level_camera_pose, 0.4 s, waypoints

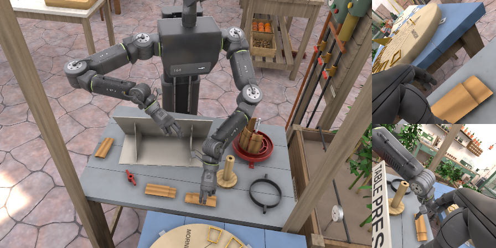R -25 821 809, 29 96 0, 70 -22 -68, 69, tips 13 -1 105, 20 81 106, 5 80 105, -8 33 56, -18 32 50. L 107 1021 653, 0 100 0, 16 0 99, 65, tips 13 0 104, 20 -78 105, 5 -78 105, -9 -34 55, -18 -33 50. Base. Camera 1837, 2 69 72, 100 -3 0
R494705452529596500570478432069t500500500i500500500m500500500r500500500l500500500 L527755413500600500516500599065t500500500i500500500m500500500r500500500l500500500 B500500500

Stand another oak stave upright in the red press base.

R494705452529596500570479432070m500501500 L527766413500600500516500599065t500498500i499501500m500501500
